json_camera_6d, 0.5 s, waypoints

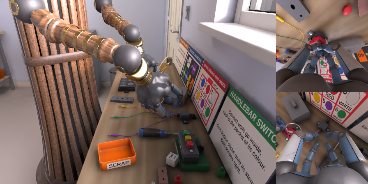R 118 54 746, 53 53 67, -2 79 -61, 36, tips 0 -28 178, 28 0 179, 0 28 179, -28 0 179. L 67 -5 921, 35 93 10, 0 -11 99, 2, tips 0 10 179, 9 -1 178, -3 -11 179, -13 2 179. Base. Camera 1275, -1 -90 -43
{"right": {"position": [0.118, 0.054, 0.746], "rotation": [0.850, -0.311, -0.426, -0.018, 0.791, -0.612], "gripper": 0.036, "thumb": [0.000, -0.028, 0.178], "index": [0.028, 0.000, 0.179], "middle": [0.000, 0.028, 0.179], "ring": [-0.028, 0.000, 0.179]}, "left": {"position": [0.067, -0.005, 0.921], "rotation": [-0.937, 0.346, 0.043, 0.005, -0.111, 0.994], "gripper": 0.002, "thumb": [0.000, 0.010, 0.179], "index": [0.009, -0.001, 0.178], "middle": [-0.003, -0.011, 0.179], "ring": [-0.013, 0.002, 0.179]}, "base": [0.000, 0.000, 0.000]}

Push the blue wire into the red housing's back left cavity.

{"right": {"position": [0.084, 0.051, 0.755], "rotation": [0.814, -0.261, -0.518, -0.131, 0.788, -0.602], "gripper": 0.036, "thumb": [0.000, -0.028, 0.178], "index": [0.028, 0.000, 0.178], "middle": [0.000, 0.028, 0.179], "ring": [-0.028, 0.000, 0.178]}, "left": {"position": [0.055, -0.018, 0.930], "rotation": [-0.940, 0.340, 0.042, -0.002, -0.130, 0.992], "gripper": 0.019, "thumb": [0.000, 0.018, 0.179], "index": [0.018, 0.000, 0.178], "middle": [0.000, -0.021, 0.178], "ring": [-0.019, 0.000, 0.178]}, "base": [0.000, 0.000, 0.000]}
